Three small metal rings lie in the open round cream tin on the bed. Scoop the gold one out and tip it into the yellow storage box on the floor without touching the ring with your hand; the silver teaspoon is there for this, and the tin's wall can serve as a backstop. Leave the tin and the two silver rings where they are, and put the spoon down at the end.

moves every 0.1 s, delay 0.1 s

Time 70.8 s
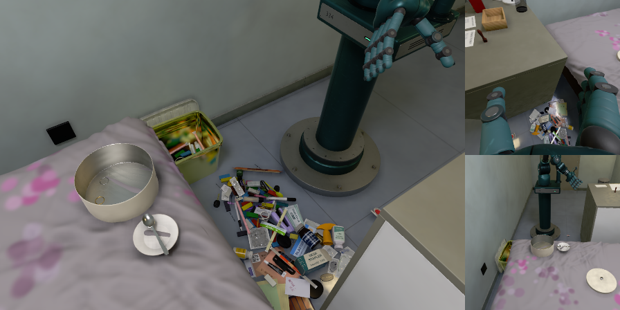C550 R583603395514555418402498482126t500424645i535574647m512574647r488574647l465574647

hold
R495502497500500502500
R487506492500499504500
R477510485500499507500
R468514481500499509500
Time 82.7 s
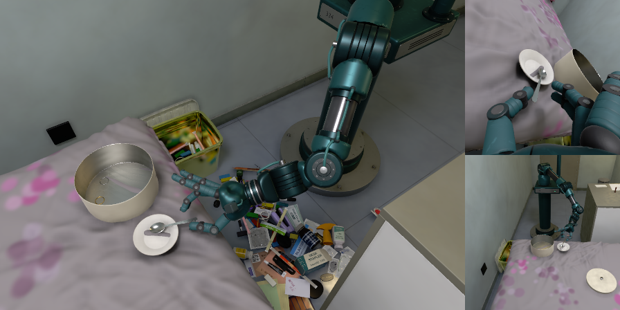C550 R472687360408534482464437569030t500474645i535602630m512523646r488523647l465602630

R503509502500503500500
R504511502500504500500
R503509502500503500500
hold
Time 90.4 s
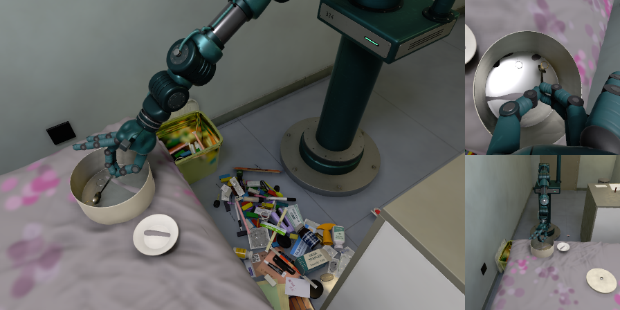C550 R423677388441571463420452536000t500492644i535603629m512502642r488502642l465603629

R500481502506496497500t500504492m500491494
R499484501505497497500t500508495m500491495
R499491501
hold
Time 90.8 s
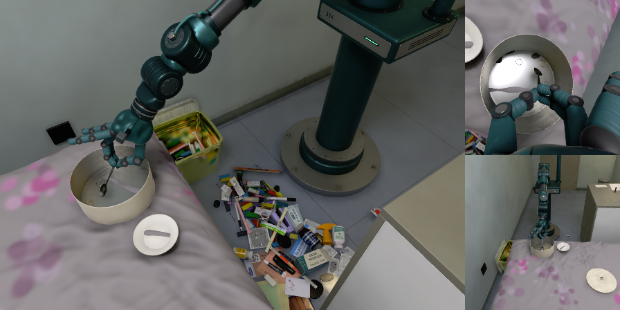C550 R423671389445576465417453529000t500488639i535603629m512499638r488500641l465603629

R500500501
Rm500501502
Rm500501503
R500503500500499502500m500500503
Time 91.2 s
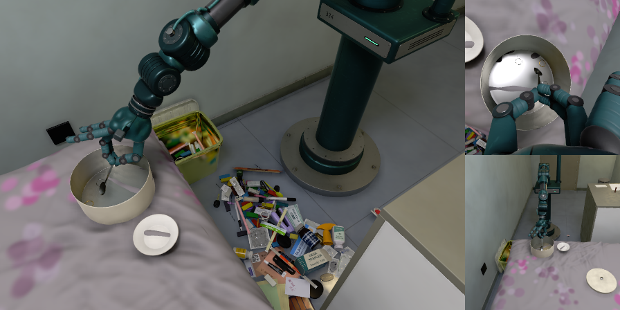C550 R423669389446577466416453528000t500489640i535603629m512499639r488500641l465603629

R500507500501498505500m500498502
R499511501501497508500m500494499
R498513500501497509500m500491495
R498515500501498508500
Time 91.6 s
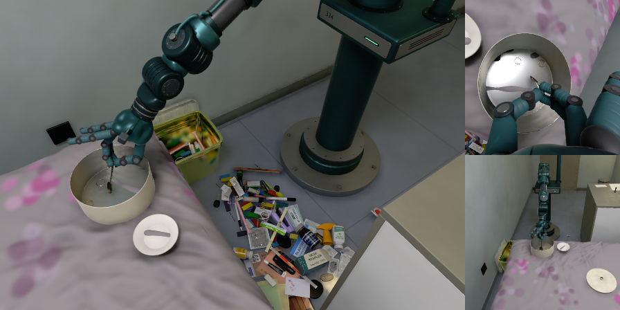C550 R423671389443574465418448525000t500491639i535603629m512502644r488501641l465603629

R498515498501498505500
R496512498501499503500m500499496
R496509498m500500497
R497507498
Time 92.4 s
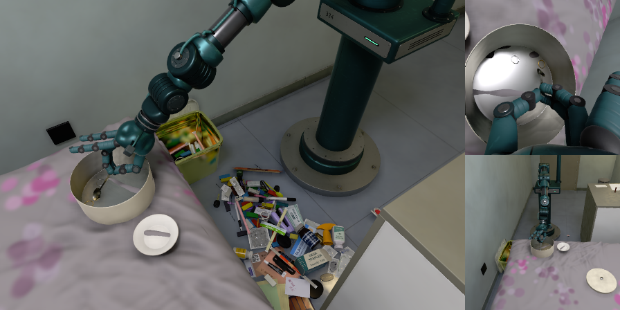C550 R420678388438570465422441522000t500492639i535603629m512503640r488501641l465603629

R501500500
R502499499m500496500
R503498498m500494500
R503499497m500492499
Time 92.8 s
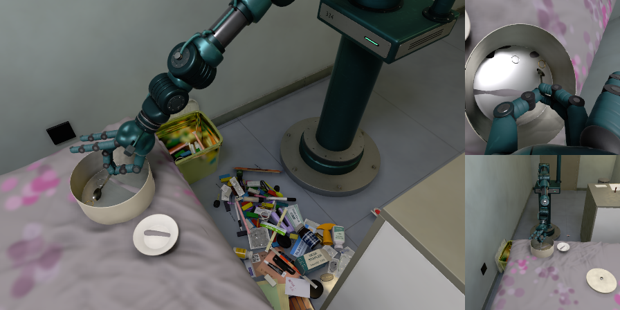C550 R421678388438570465422441522000t500492639i535603629m512502641r488501641l465603629

R502501497m500489497
R501502498m500488494
Rm500487491
hold
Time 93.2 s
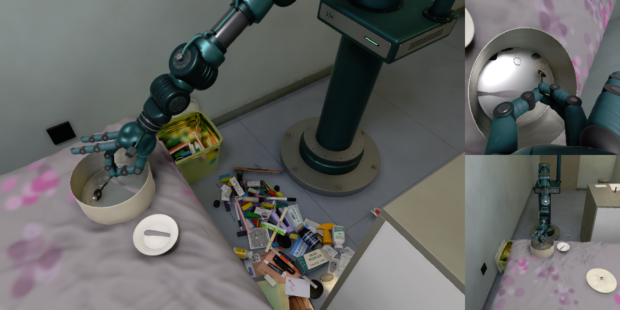C550 R422678387438570465422441522000t500491639i535603629m512500643r488501641l465603629

hold
R500497500499501499500
R501495500498503499500
R501493501497504498500
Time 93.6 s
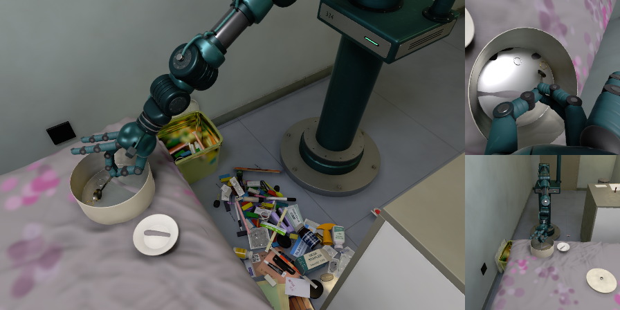C550 R422678387438570465422442522000t500491639i535603629m512499642r488501641l465603629

R502494501497504498500
hold
hold
hold
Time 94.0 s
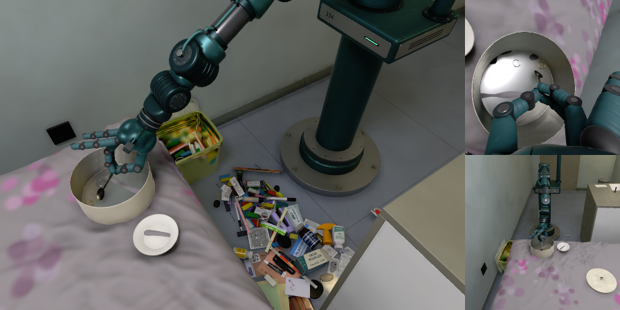C550 R422676387437570465422444528000t500491639i535603629m512499642r488501641l465603629

hold
R500501501498499501500
R500502502496498501500
R500503504495498502500
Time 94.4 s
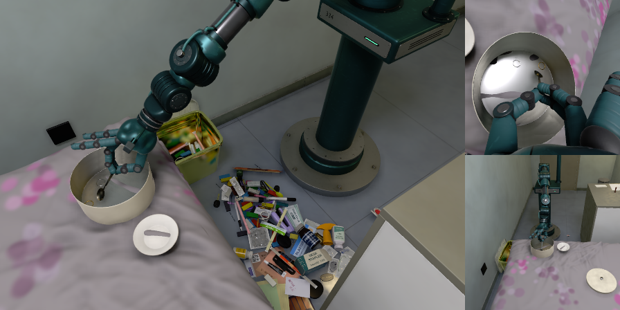C550 R422676387437569464422444529000t500491639i535603629m512499642r488501641l465603629

R499503502495498502500
R499505500497498502500
R498506499
R498505499
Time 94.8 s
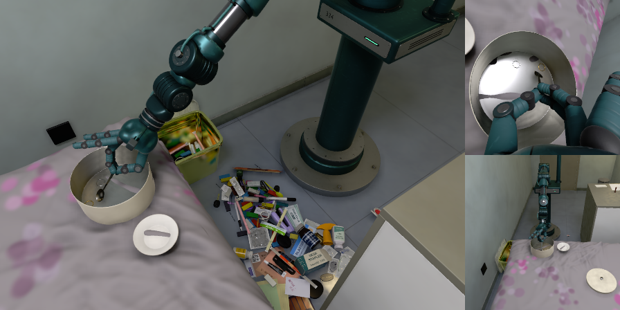C550 R422678388437565459423444530000t500491639i535603629m512499642r488501641l465603629

hold
hold
hold
R498501500499500501500
R496501500498500502500
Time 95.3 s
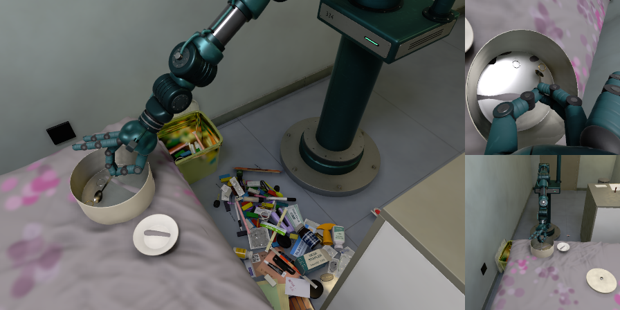C550 R421679388437565458423444530000t500491639i535603629m512499642r488501641l465603629

R495502499
R495501498499501501500
R496502498498502500500
R497501498497503499500
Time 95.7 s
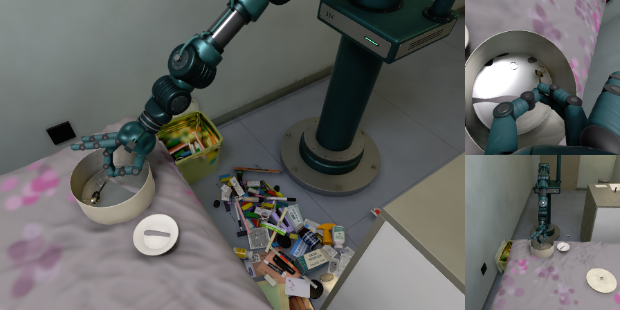C550 R420679387435563457424443531000t500491639i535603629m512499642r488501641l465603629

R498501499496504498500
R499500499496504498500
R499500499498503499500
hold
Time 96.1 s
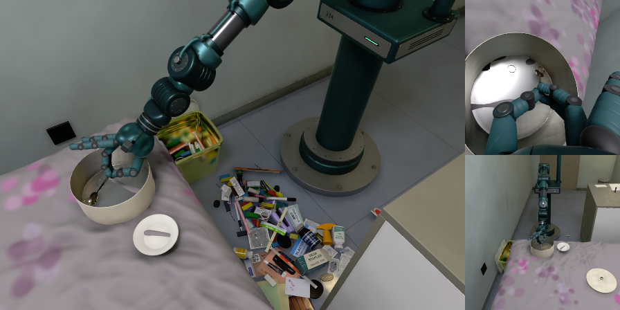C550 R419679387435562457424446537000t500491639i535603629m512499642r488501641l465603629

hold
hold
hold
R498501499497503499500
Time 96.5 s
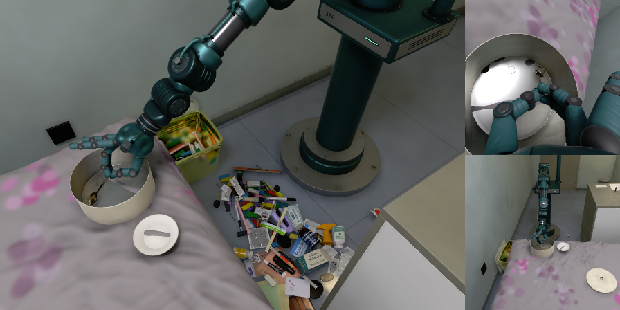C550 R419679387434562458425446538000t500491639i535603629m512499642r488501641l465603629

R497501498495506498500
R495501497495506498500
R494499496496504499500
R494500497497502500500
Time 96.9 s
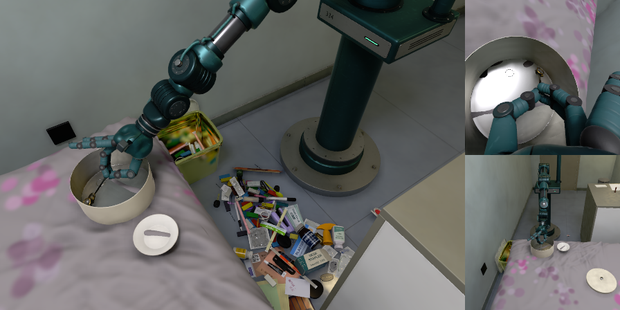C550 R417679386433562459426450545000t500491639i535603629m512499642r488501641l465603629

R495499497498501501500
R497498498498500502500
R500497500498500503500
R502496502498500504500
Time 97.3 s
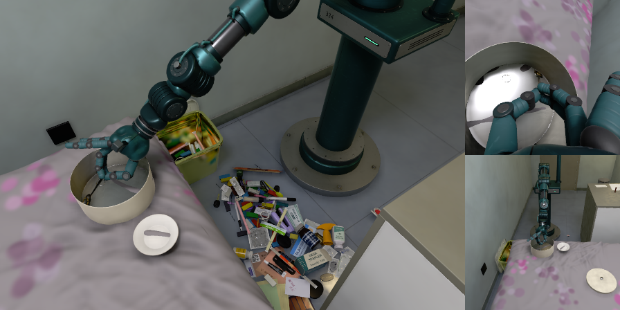C550 R416679385432560458427451548000t500491639i535603629m512499642r488501641l465603629

R503495502497500505500
R503494502496500506500
R504495502496500507500
R504495502495500507500
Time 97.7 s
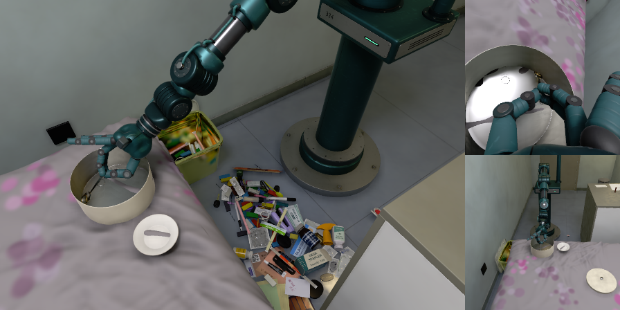C550 R416677386428553456431448550000t500491639i535603629m512499642r488501641l465603629

R504495502495500507500
R504494503495500508500
R505495503495500509500
R505496503494500509500
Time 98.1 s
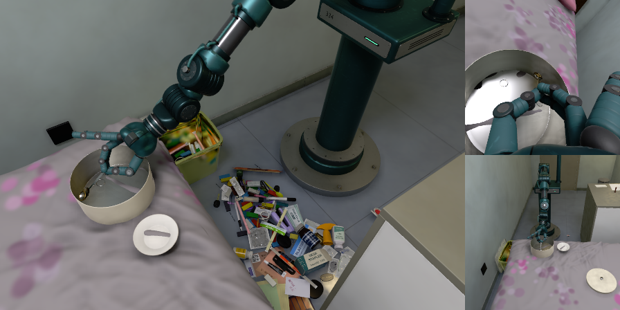C550 R418675387423543453436445554000t500491639i535603629m512499642r488501641l465603629

R504496503494500509500
R504495503494500509500
R504495502493500510500
R504497502493500511500
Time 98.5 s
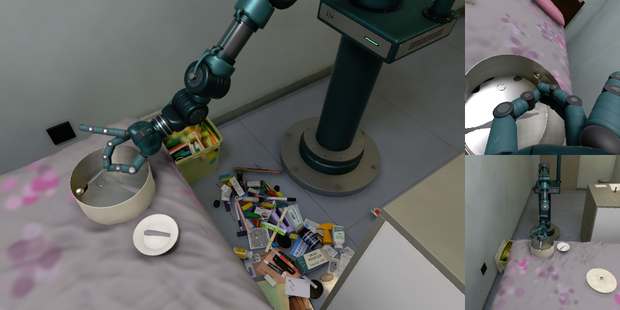C550 R420672388419530450443442558000t500491639i535603629m512499642r488501641l465603629

R504498503493500511500
R505496504493500511500
R506496504493500510500
R506495504494500509500
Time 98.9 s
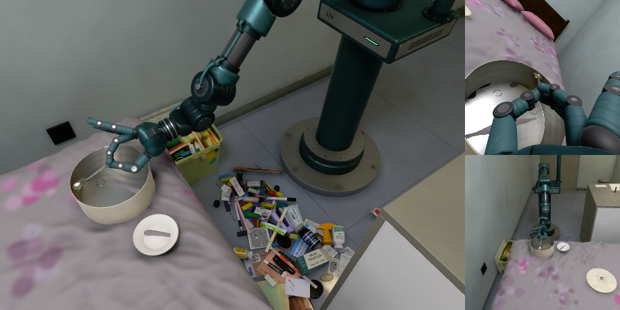C550 R421671389416513448451440564000t500491639i535603629m512499642r488501641l465603629

R505495504495500507500
R503497503497500505500
hold
hold
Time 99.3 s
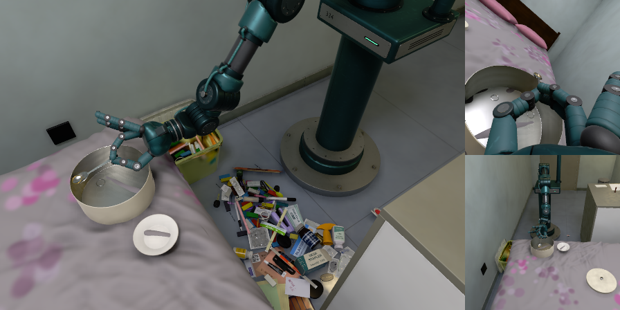C550 R423669390415501447457440567000t500491639i535603629m512499642r488501641l465603629

R500499499
hold
R501500499499501500500
R503500499497502499500
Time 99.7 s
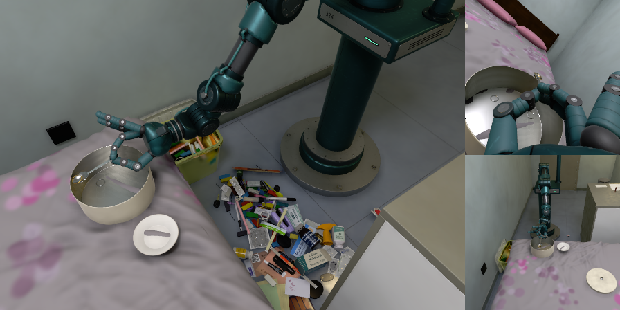C550 R423669390415500447458440568000t500491639i535603629m512499642r488501641l465603629

R505500501496504500500
R504498505496507502500
R504497511497510503500
R505495517498512504500
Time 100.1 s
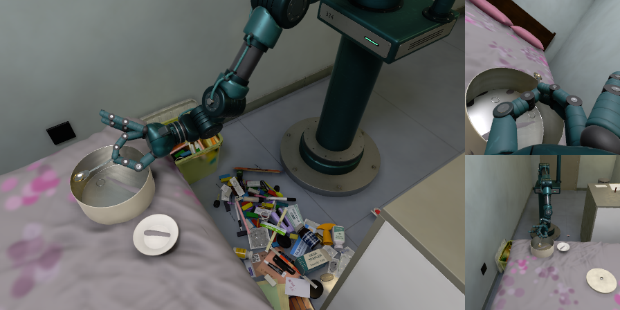C550 R425668390413499450460442571000t500491639i535603629m512499642r488501641l465603629

R505494524498514504500
R506495530499517504500
R507496535499519503500
R508496538499520503500
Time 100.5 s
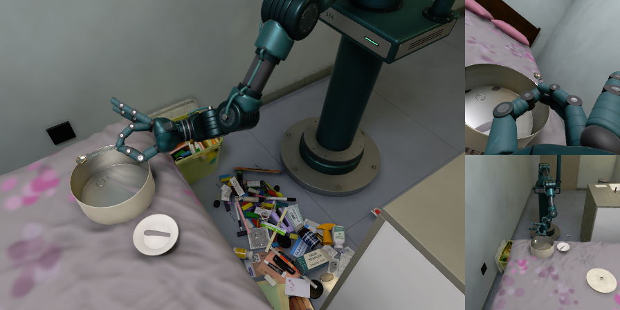C550 R426667398407494464474443578000t500491639i535603629m512499642r488501641l465603629

R509496542499521503500
R511498543499522503500
R512499543500522502500
R512499543500521502500
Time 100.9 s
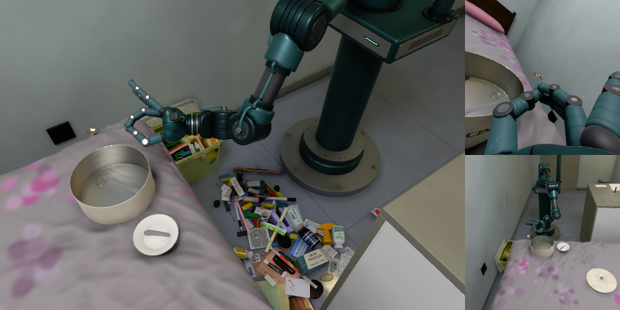C550 R430665416401490492499443582000t500491639i535603629m512499642r488501641l465603629

R509503546500519500500
R502509550499516498500
R497513553499514496500
R495515554499512495500
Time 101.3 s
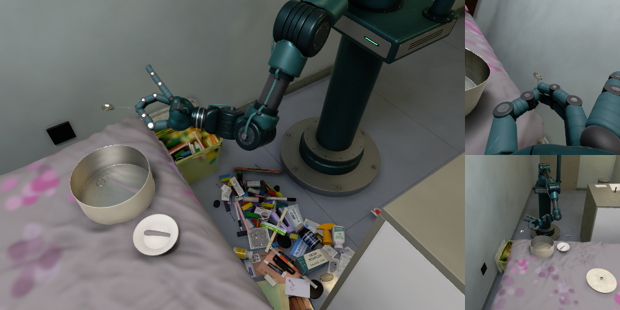C550 R434666434402490516519443580000t500491639i535603629m512499642r488501641l465603629

R496515552499511495500
R496515552499510495500
R498515552498509495500
R499514553498509495500
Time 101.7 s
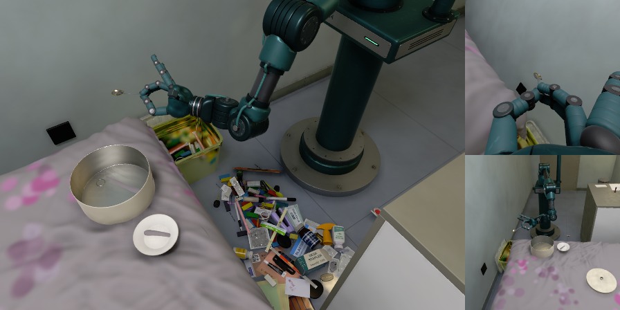C550 R432672455405497530527443578000t500491639i535603629m512499642r488501641l465603629

R499518549499509495500
R497525540499507497500
R498536531500505499500
R500545520500503501500
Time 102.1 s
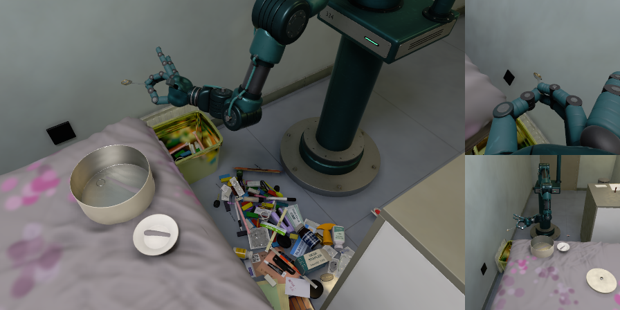C550 R431680474409503541532443576000t500491639i535603629m512499642r488501641l465603629

R504551514501502501500
R507552513501501501500
R511550518
R514545524
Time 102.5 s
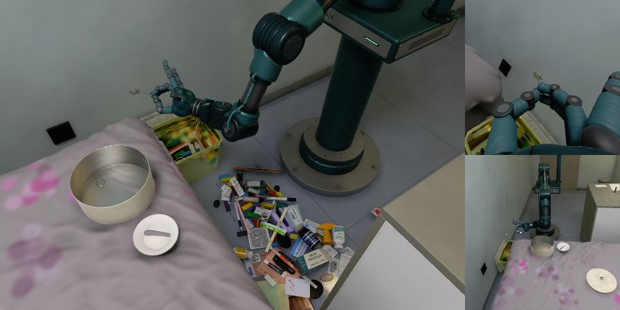C550 R432698481410502544535443574000t500491639i535603629m512499642r488501641l465603629

R514540524498498498500
R513541518497496494500
R511540511497494492500
R511540508497494492500
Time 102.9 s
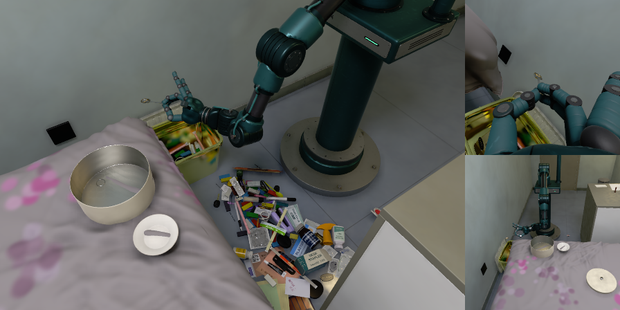C550 R438715489409505542532443576000t500491639i535603629m512499642r488501641l465603629

R509538508497495492500
R507536508496496491500
R504534509496497489500
R501531508496498488500
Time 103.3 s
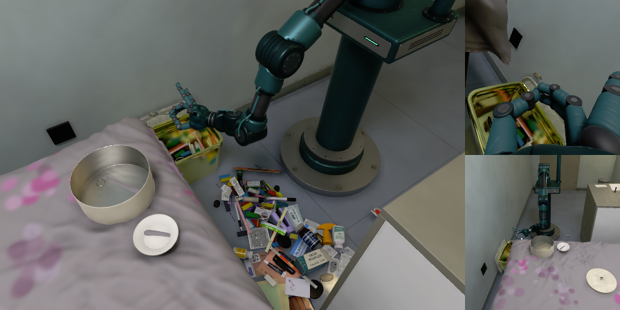C550 R441731492408517535520443580000t500491639i535603629m512499642r488501641l465603629

R499528507496498488500
R499525505495498488500
R499522504496497487500
R498518502496497488500
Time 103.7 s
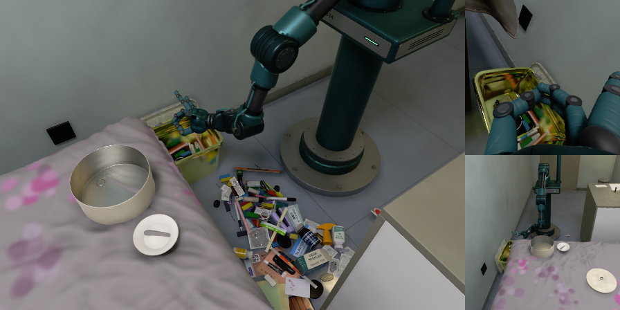C550 R442743495411533531509446584000t500491639i535603629m512499642r488501641l465603629

R498514502497497489500
R498511501497498490500
R498506501498499492500
hold
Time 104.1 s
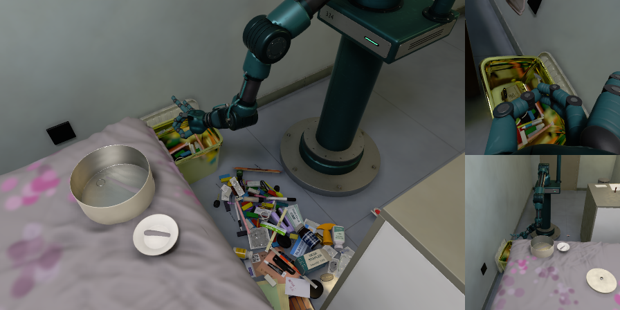C550 R441749496416547526499449586000t500491639i535603629m512499642r488501641l465603629

hold
R500500500
hold
R500499500500499500500
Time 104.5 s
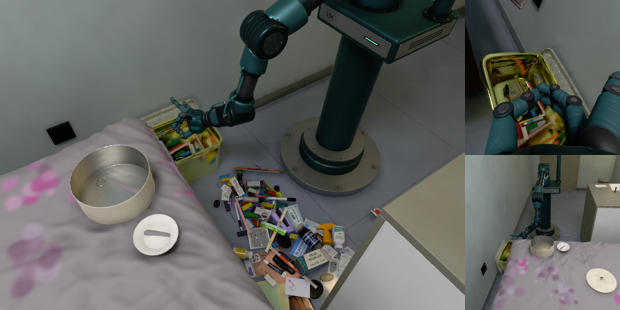C550 R441750496418550526496450586000t500491639i535603629m512499642r488501641l465603629

R501491503500496500500
R501480506500492500500
R501469508500488500500
R501461507500486500500
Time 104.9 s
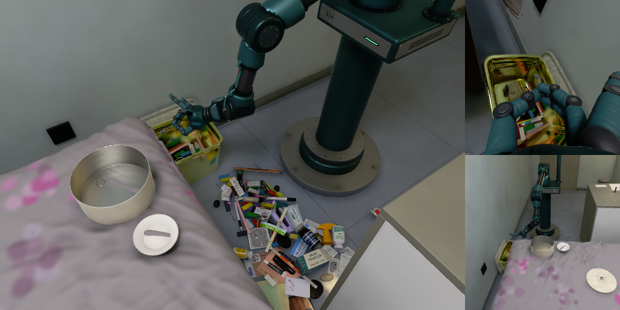C550 R441745497416550520490450586000t500491639i535603629m512499642r488501641l465603629

R502452507499483500500
R502447506499481500500
R501447503500482500500
R500450500500485500500
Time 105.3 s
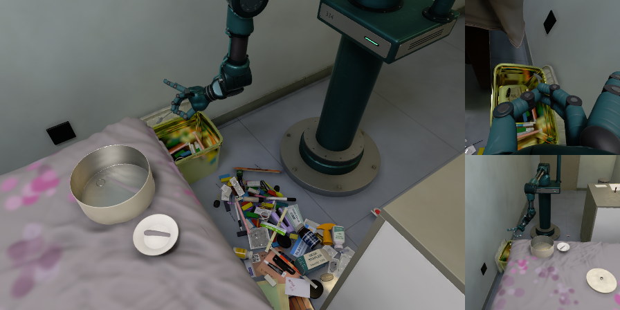C550 R442727499414550500471450582000t500491639i535603629m512499642r488501641l465603629

R501450493500487500500
R501448486499488500500
R502448476499489500500
R503450470499491500500
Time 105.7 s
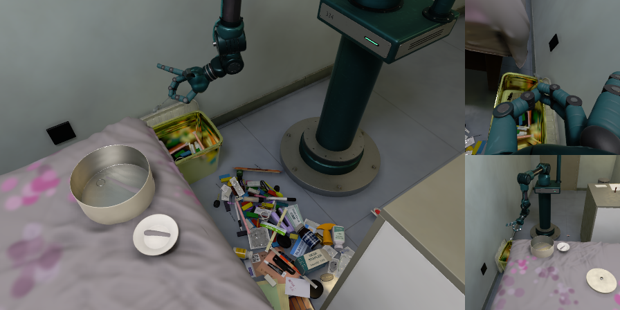C550 R443707496414550486458450576000t500491639i535603629m512499642r488501641l465603629

R505453463499492500500
R505457459500493501500
R506461457500493501500
R508463454500494501500
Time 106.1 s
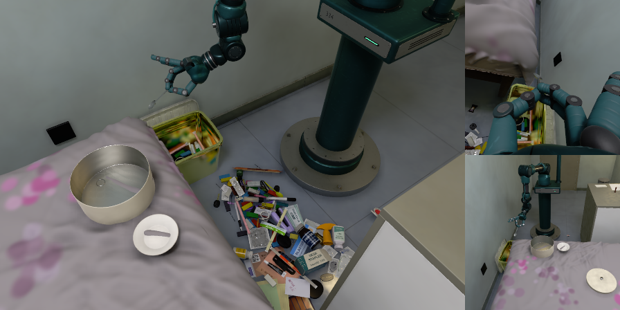C550 R444689481416549478451449571000t500491639i535603629m512499642r488501641l465603629

R508466453499495501500
R510471450499495501500
R511475450499494501500
R514480448500493501500
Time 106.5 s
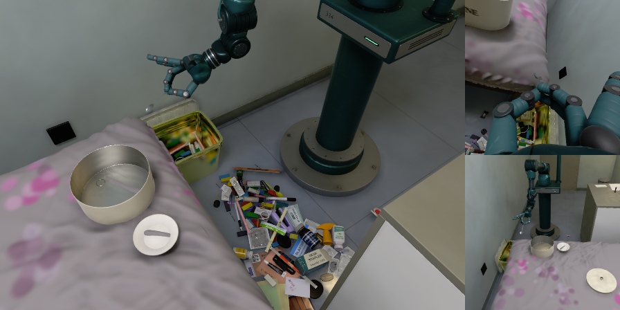C550 R448676462417548471447449568000t500491639i535603629m512499642r488501641l465603629

R516486448500493501500
R519489446499493502500
R521492449499493502500
R524492448499493502500
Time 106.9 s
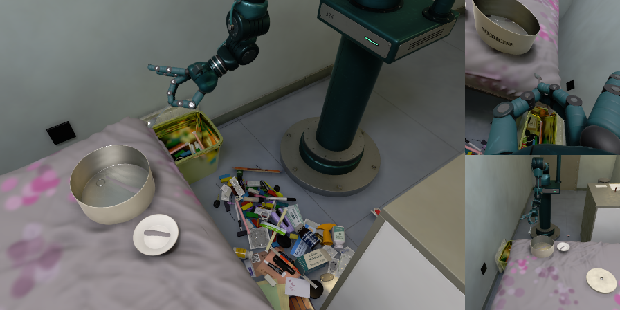C550 R454670442420546463441449563000t500491639i535603629m512499642r488501641l465603629

R524493449499494501500
R524494450499494501500
R524495451499494502500
R525495451499494502500
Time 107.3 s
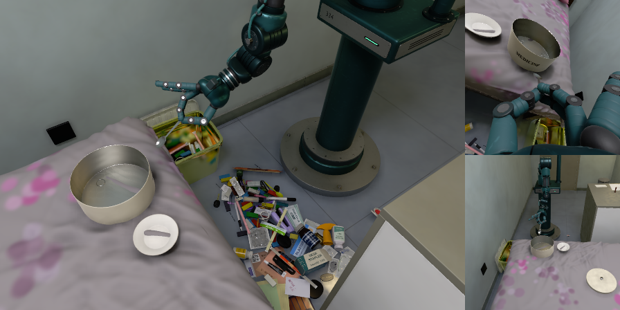C550 R463668424422545456437449559000t500491639i535603629m512499642r488501641l465603629

R524496450499494502500
R523497451499494502500
R522498451499494502500
R521498451498494502500
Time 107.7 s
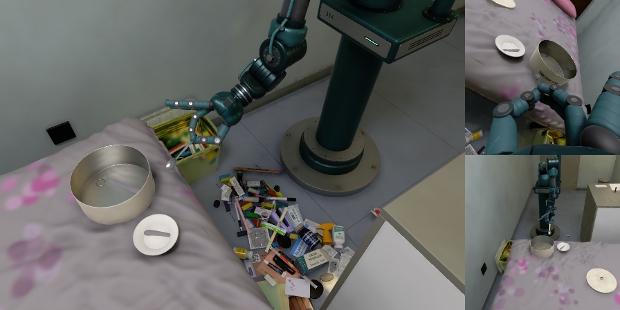C550 R473666402425542448434447554000t500491639i535603629m512499642r488501641l465603629

R518499449498495503500
R513501449497495504500
R503506454496496505500
R489514462494498506500
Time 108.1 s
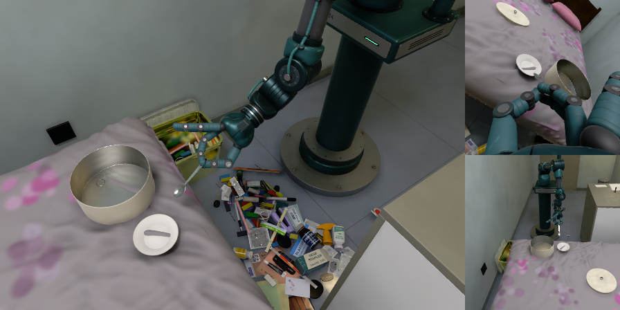C550 R479666382427537442432446550000t500491639i535603629m512499642r488501641l465603629

R480521470493499507500
R477524478493500508500
R479525484494500507500
R483524488495500506500
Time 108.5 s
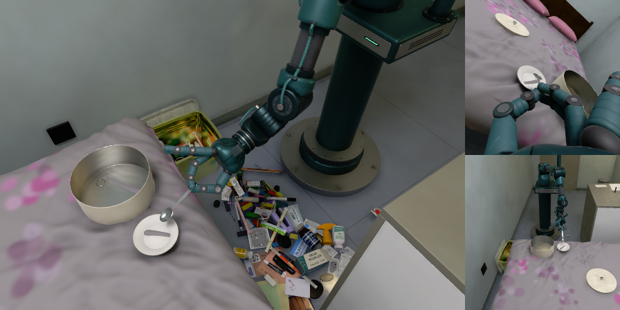C550 R473672371425527439436445554000t500491639i535603629m512499642r488501641l465603629

R487523491496500505500
R491523494497500504500
R494521497497500503500
R497519499498500502500
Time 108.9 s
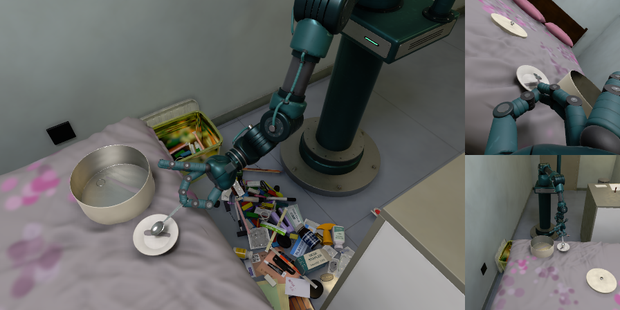C550 R467683367424517438440443557000t500491639i535603629m512499642r488501641l465603629

R499517500499500502500
R500516501
R500514501499500501500
R500512500
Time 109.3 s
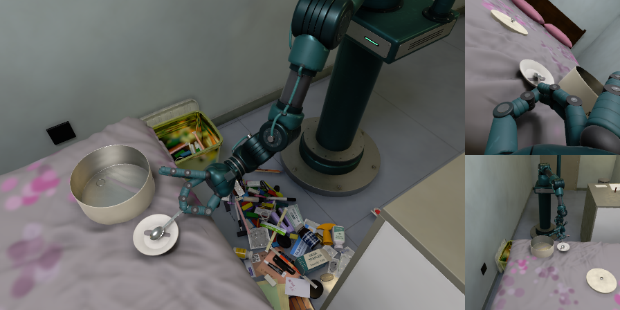C550 R467689367423515438442443558000t500491639i535603629m512499642r488501641l465603629

R500510500
hold
Rm500500498
hold
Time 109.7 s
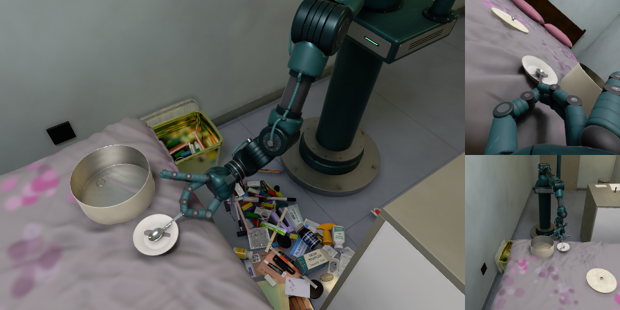C550 R467692367423514437442443558000t500491639i535603629m512499641r488501641l465603629

Rm500500497
Rt500491501m500509504r500510506
Rt500483501m500514504r500514505
Rt500483500m500517505r500514503
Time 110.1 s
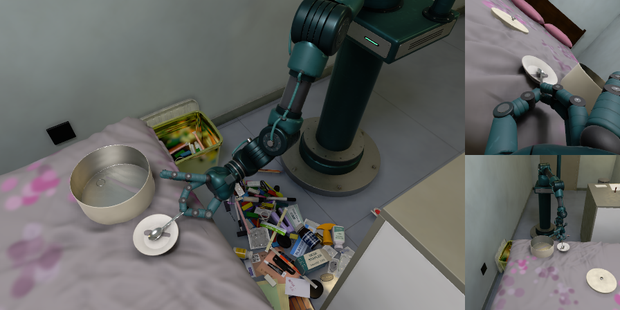C550 R467692367423514437442443558000t500490639i535603629m512506643r488505644l465603629

Rt500487500m500515503r500511501
Rt500495502m500512502r500511501
Rt500498504m500506501
Rm500502500
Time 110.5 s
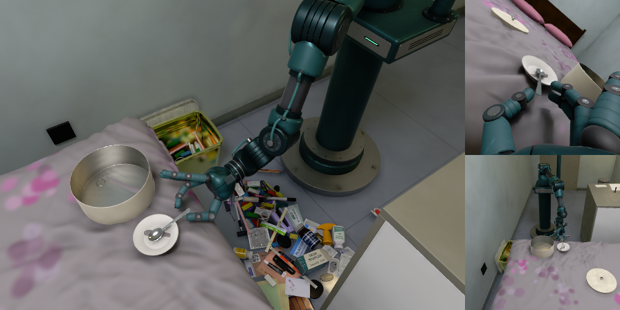C550 R467692367423514437442443558024t500477640i535603629m512521646r488517646l465603629

Rt500499503
Rt500499502
hold
hold
R507496506t500483501i500449519m500517500r500517500l500449519
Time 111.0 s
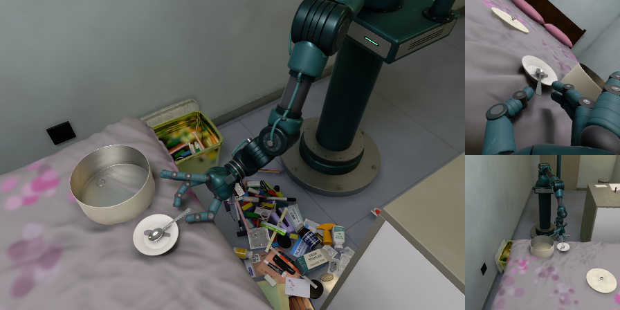C550 R467692367423514437442443558030t500475644i535603629m512523647r488523647l465603629

R514490512t500479501i500441518m500520500r500521500l500441518
R522482517501500499500t500477500i500451512m500522500r500522500l500451512
R525476520502500498500t500480500i500483500m500516500r500517500l500483500
R529469523504500495500t500483499i500502499m500514499r500514499l500503499
